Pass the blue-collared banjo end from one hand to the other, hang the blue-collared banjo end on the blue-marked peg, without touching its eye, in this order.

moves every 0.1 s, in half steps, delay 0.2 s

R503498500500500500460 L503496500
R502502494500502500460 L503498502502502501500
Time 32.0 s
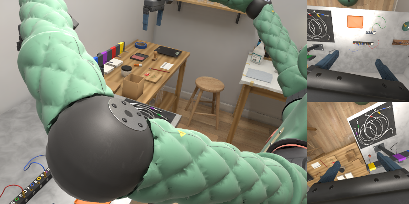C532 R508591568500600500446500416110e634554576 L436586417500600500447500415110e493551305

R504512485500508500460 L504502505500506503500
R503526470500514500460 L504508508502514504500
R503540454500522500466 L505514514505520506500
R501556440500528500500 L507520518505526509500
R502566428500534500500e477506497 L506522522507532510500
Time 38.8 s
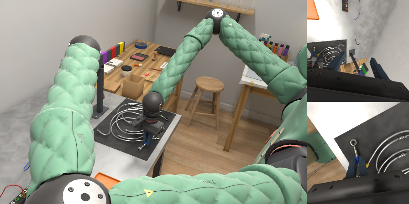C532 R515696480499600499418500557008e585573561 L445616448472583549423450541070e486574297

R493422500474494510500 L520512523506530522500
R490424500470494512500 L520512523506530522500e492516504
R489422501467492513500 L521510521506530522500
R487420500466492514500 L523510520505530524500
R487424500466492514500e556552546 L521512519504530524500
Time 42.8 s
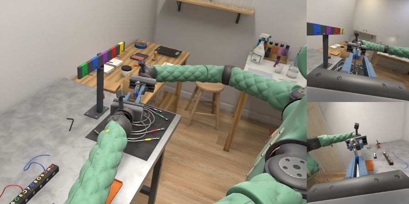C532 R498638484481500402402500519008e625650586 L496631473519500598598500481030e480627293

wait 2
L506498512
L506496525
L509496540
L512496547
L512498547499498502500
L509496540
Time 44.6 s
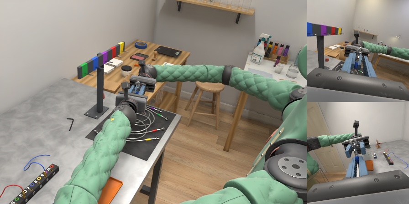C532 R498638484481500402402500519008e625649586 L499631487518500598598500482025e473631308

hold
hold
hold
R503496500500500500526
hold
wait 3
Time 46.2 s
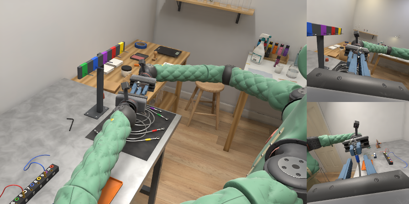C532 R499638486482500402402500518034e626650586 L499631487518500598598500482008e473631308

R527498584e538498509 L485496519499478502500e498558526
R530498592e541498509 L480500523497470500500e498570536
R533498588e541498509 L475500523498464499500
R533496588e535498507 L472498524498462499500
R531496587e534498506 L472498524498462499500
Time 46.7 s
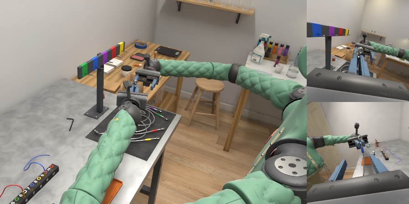C532 R505638507481500402402500519069e638647590 L495632491501502600600500499008e473642313

R528498575e525496504 L473498522498462499500
R524498561e516498502 L473498522500462500500
R517496541e504500501 L473498522499462502500
R512496527500500500500e500502500 L471498521498460499500
R504496511 L473498519498460499500
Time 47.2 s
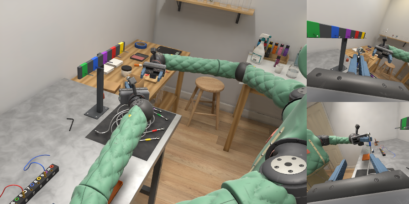C532 R512638528481500402402500519069e648645592 L487632498468504595595499532008e472656327

L474498518497462500500
R501496496 L472498516497462500500
L472498516498462499500
L474498518498462499500
L475498519497462500500
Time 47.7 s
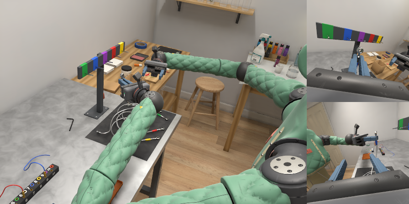C532 R513638532481500402402500519069e650645592 L479633504438506578578499563008e471663348

L477496517497462500500
L476496515497462500500
L477498513500466500500
L480498513500474500500
L481498508499482502500
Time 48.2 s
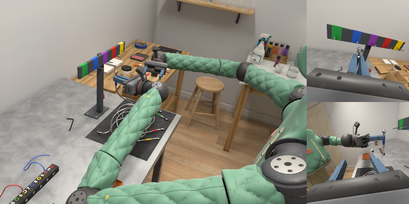C532 R513638532481500402402500519069e650645592 L472633509415508552552500585008e473666370

L484496505499488502500
L490498503500494500500
L494496501
hold
L500496497
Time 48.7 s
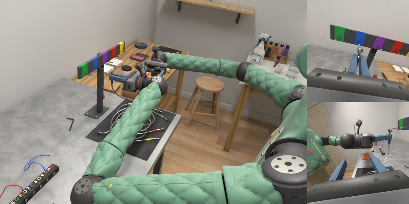C532 R513638532481500402402500519069e650645592 L468633512408509538538500592008e474666379

hold
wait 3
R499498494 L499498494
R498498493 L498498493
hold
hold
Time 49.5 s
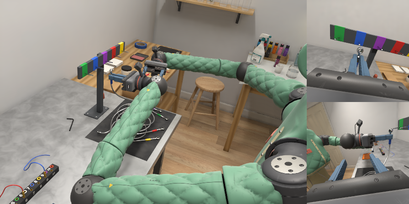C532 R513638532481500402402500519069e650645592 L467633512408509538538500592008e474666379

hold
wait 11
L498496499500506500500
L494496501500512500500
L489494501502520501500
R501496496 L485494503503530500500
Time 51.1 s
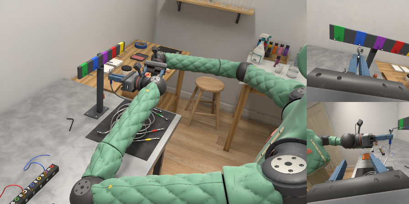C532 R513638532481500402402500519069e650645592 L467633512409509541541500591008e474666378

L484494505503532500500
L482496507503530500500
L482498507503522500500
L481498505502512501500
L480498507
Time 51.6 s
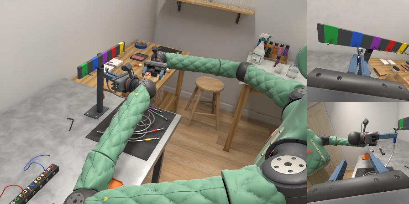C532 R513638532481500402402500519069e650645592 L462633514422508562562498579008e471664365

R501496498 L477498507
L477498507500500500500
L477500507
L477500507
L478500506
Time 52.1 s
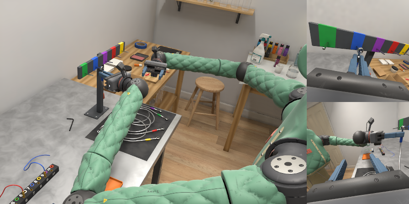C532 R513638532481500402402500519069e650645592 L456633516424508565565497576008e471663363

L486500502
L493500500
L498498499
hold
hold
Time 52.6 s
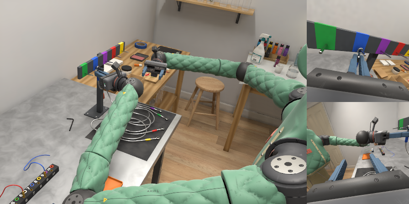C532 R513638532481500402402500519069e650645592 L452634518424508565565497576008e471663363

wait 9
L500498497500500500540
L500498497500500500540
L500496497500500500540
L501496496499500502540
L501496496499500502540
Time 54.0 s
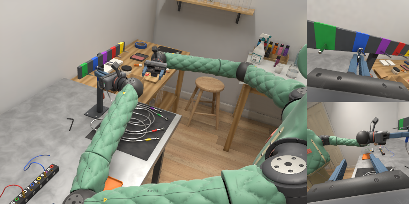C532 R513638532481500402402500519069e650645592 L452634518424508565565497576008e471663363

L502496497500500500540
L501496498500500500540
L500500497500500500535
hold
hold
L505496494
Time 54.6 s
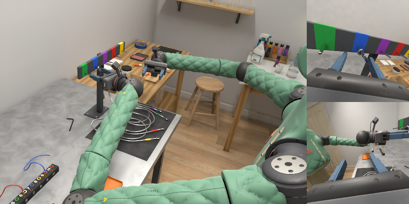C532 R513638532481500402402500519069e650645592 L452634518424508565565498576070e471663363

L511496489
L519496482
L527496475
L537498465
L547500458
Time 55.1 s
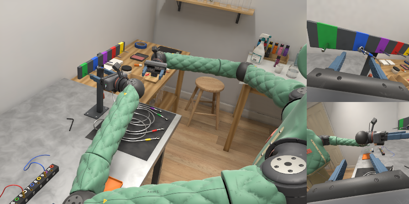C532 R513638532481500402402500519069e650645592 L454634517424508565565498576070e471663362

L555500451
L556498450
L553498455
L544500463
L533500470
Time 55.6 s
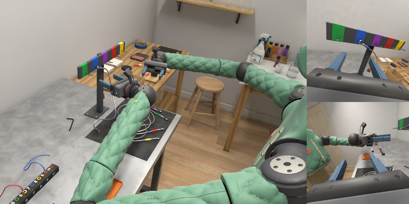C532 R513638532481500402402500519069e650645592 L466635506424508565565498576070e472665355

L523498477
L514498485
L506496492
L502496497
hold
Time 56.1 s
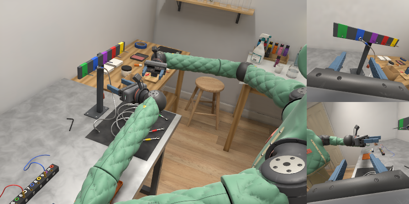C532 R513638532481500402402500519069e650645592 L474635499424508565565498576070e472666351

hold
hold
hold
hold
hold
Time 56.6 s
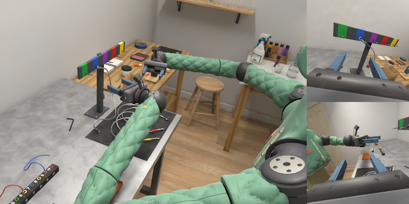C532 R513638532481500402402500519069e650645592 L475635499424508565565498576070e472666351

hold
hold
hold
hold
hold
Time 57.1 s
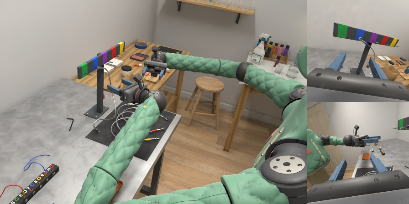C532 R513638532481500402402500519069e650645592 L475635499424508565565498576070e472666351

done
